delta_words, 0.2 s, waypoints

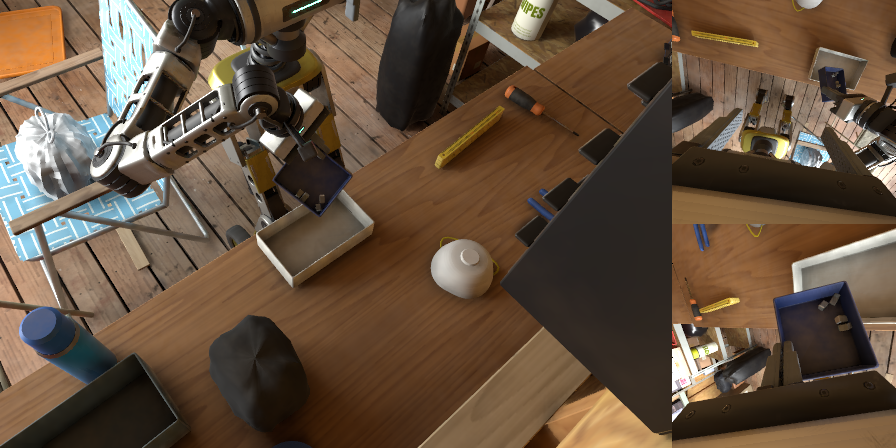R 11 674 570, 47 85 22, -60 49 -63, 2. L 97 436 677, 0 100 0, -78 0 -63, 110. Camera 1733, 5 85 52, 100 -6 0

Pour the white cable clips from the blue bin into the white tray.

R right 15 up 10 near 17 tipaway 10 cw 12 tipright 2 close 2 L right 0
